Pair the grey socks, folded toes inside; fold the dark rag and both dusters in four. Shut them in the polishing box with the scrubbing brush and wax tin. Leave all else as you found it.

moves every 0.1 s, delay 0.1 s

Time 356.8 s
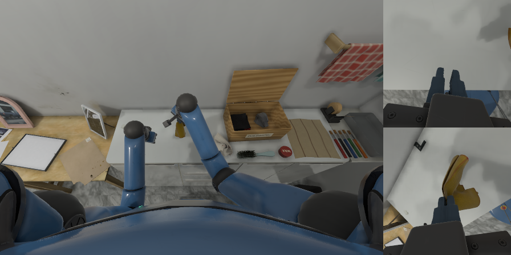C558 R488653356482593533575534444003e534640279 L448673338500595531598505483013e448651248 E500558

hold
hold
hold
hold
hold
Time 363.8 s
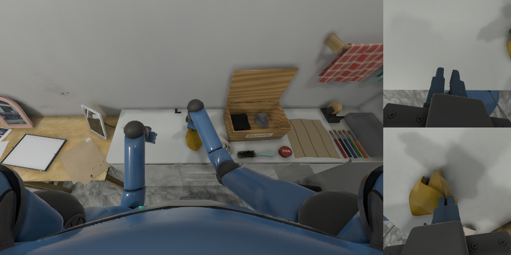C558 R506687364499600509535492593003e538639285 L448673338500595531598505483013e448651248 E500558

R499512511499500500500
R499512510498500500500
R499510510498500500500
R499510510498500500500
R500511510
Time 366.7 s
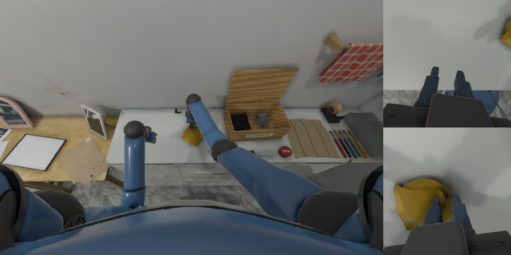C558 R505695377500600503539498592022e534627301 L448674338500595531598505483029e448651248 E500558

R504478500504509501500 L505500500499508502500
R509477498505512502500 L511501500498514503500
R515474495506514503500 L518502500498516503500
R520472493506514504500 L524502501498516503500
R524473492505514504500 L529502501499516503500
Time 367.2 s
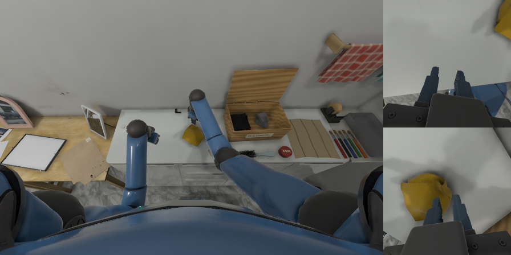C558 R509682376498599511555492583022e538633294 L453674338502596528593508465029e449651249 E500558

R526474492505513503500 L531502501499515503500
R528477491506513503500 L532504501498515503500
R528480490505514503500 L533504502498516503500
R525485491503515504500 L531504502497516503500
R523489491502516505500 L528506502496516503500
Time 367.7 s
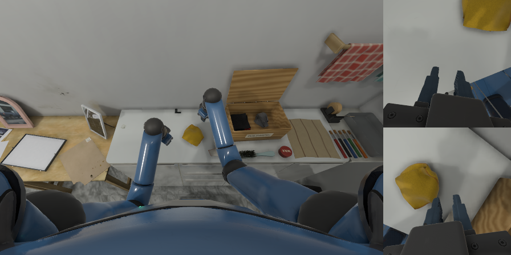C558 R523668371495597523575488565022e545640285 L470676339504597525578512439029e451650253 E500558

R522491491501515505500 L528508503497516503500
R523492490500515505500 L528509503497516503500
R523493490500515505500 L528509504496515503500
R523493490500514506500 L529510504496514503500
R522494490500513505500 L529512504497514503500
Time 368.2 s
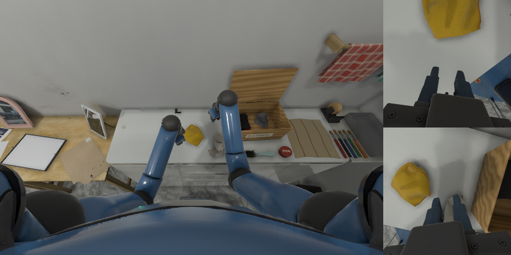C558 R536663366493596527592496540022e551643280 L486680341504599516556512418029e456649261 E500558

R522495490500513505500 L529512505498513503500
R522496490500512505500 L528512505498513503500
R522497490500512504500 L527512505497513503500
R522497490500511504500 L527512505497512502500
R521498490500511504500 L527512505497511502500
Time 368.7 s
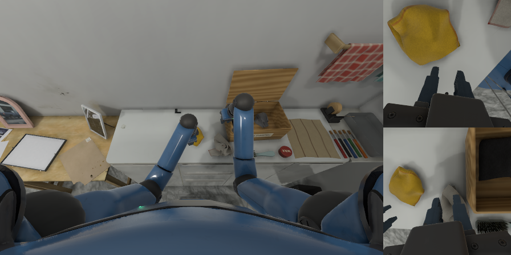C558 R548660360490595529599505516022e555645274 L501687344501599510532509406029e463646270 E500558

R517499492500509503500 L522509504498509502500
R511500495500506502500 L514506503499506501500
R505499497 L507503501
R501499499
hold
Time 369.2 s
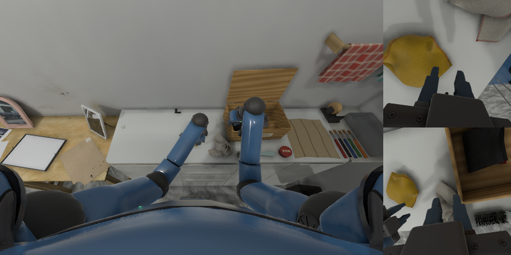C558 R555660357489595531599510503022e558647271 L511692346499600507518507402029e469643275 E500558

hold
hold
hold
L499503500500500500494
L499506499499500500500
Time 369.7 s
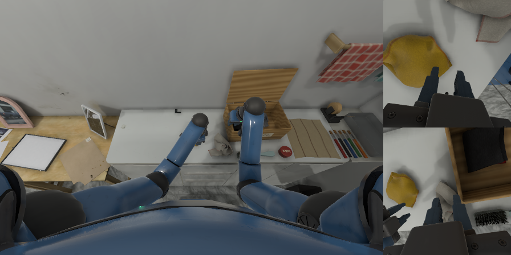C558 R556660357490595531599510503022e558647271 L511692346499600507518507402029e469643275 E500558

L498510499498499500500
L498513499497498500500
L499515498497498499500
L499515498497498499500
L499512499497499500500
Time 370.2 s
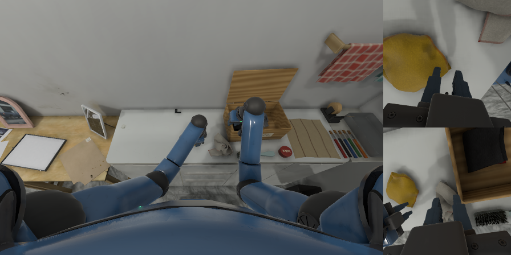C558 R556660357490595531599510503022e558647271 L511698345499600503521503402023e469643276 E500558

L500508500
L500506500
L500506499
L500505500
L500503500
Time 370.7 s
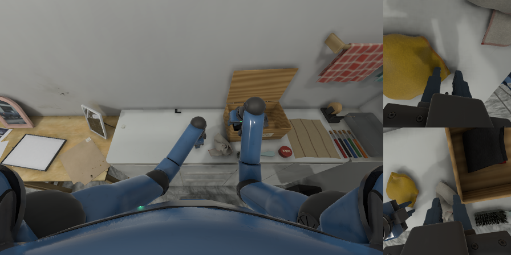C558 R556660357490595531599510503022e558647271 L510703345499600500521500402023e469642277 E500558

L500501500
hold
hold
L500500500500500500496
hold
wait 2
